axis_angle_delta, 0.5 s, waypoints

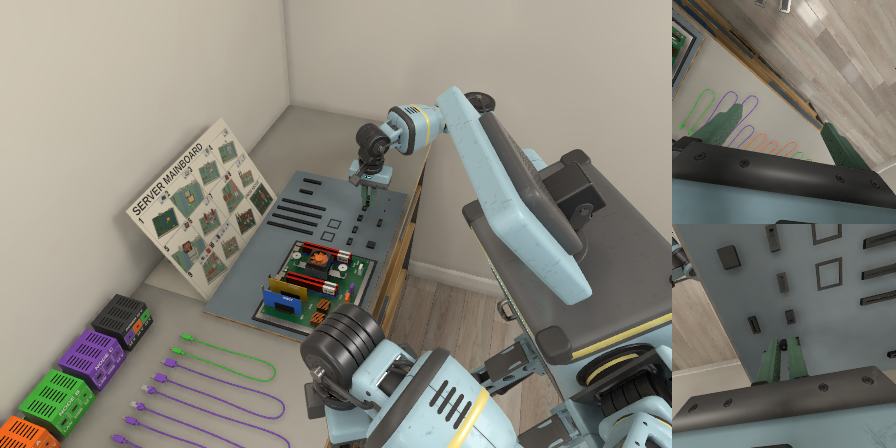R 301 -518 66, 0 -1 -100, 87 -50 0, 11. L 526 200 299, 0 0 -100, 0 100 0, 110. Base. Camera 585 462 947, -14 -71 -69, -98 18 0

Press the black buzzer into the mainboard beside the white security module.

right position: 4.2 13.5 -0.1; rotation: 1.00 0.01 0.09 0.3; gripper: 0.0
left position: 0.0 0.0 0.1
base: 0.0 0.0 0.0
